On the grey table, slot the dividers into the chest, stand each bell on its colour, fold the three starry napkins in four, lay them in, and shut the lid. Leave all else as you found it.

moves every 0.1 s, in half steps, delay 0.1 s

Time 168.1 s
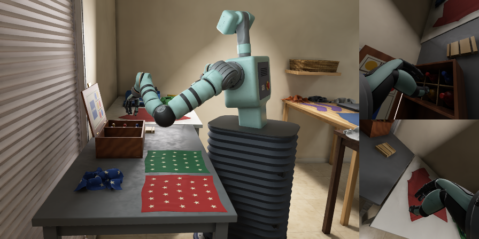C513 R529571718500600500401500516024t513521605i518557605m504557606e625535728 L443578608500600501576501435026t513480605i518441606m503442605e487563529

hold
hold
B499501503
B496506513
B492512526
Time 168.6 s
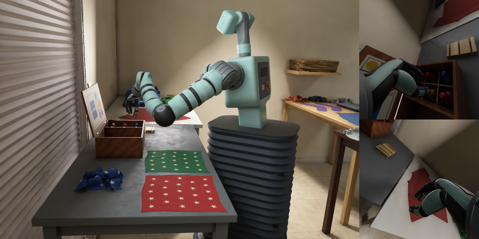C513 R527571717500600500401500514024t513521605i518557605m504557606e623535728 L443577605500600500577500436026t513480605i518441606m503442605e488562526

B487517539
B483522551
B480526560
B478529567
B477530571
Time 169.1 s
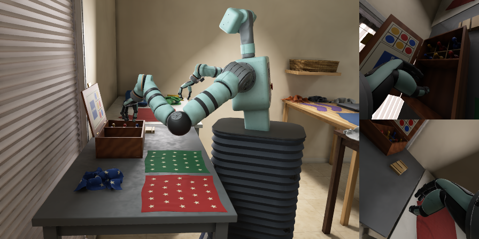C513 R510571689500600500400500496024t513521605i518557605m504557606e604535719 L446577564500600501587501450026t513480605i518441606m503442605e502562500

B476530572
B477530570
B478529566
B481525559
B484521550
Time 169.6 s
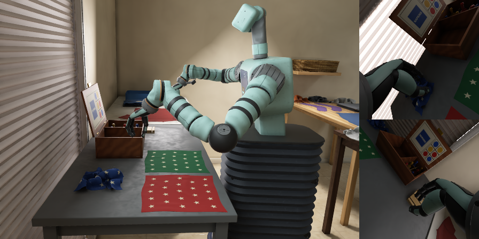C513 R492570640500600501405500468024t513521605i518557605m504557606e571535694 L466578502499600501597501477026t513480605i518441606m503442605e542563454

B488517539
B492511525
B496505511
hold
hold
